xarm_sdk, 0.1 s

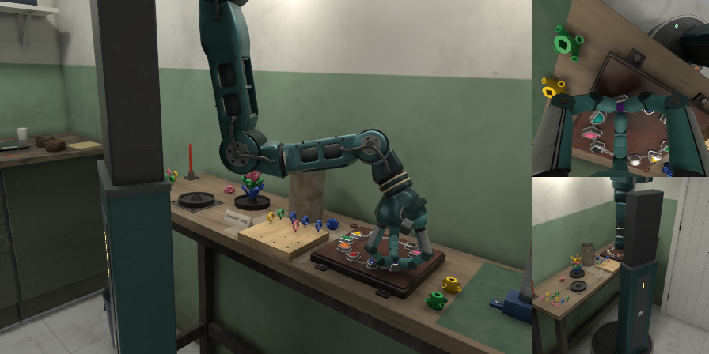R 339 -271 881, 1 -1 -100, -37 93 -1, 13, tips 0 -15 134, 13 7 134, -12 7 134. Base. Camera -208 -783 1254, 43 86 -27, 90 -44 3
arm.set_servo_cartesian([338.7, -271.0, 881.3, -179.2, 0.3, -158.6])
arm.set_gripper_position(75)
arm.move_thumb(0.0, -15.1, 134.2)
arm.move_index(12.9, 7.4, 134.1)
arm.move_middle(-12.5, 7.2, 134.2)
base.move(0.0, 0.0, 0.0)

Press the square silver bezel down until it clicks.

arm.set_servo_cartesian([338.2, -270.1, 893.2, -179.8, 0.0, -158.5])
arm.set_gripper_position(126)
arm.move_thumb(0.0, -20.1, 136.2)
arm.move_index(17.9, 10.4, 136.1)
arm.move_middle(-17.5, 10.2, 136.2)
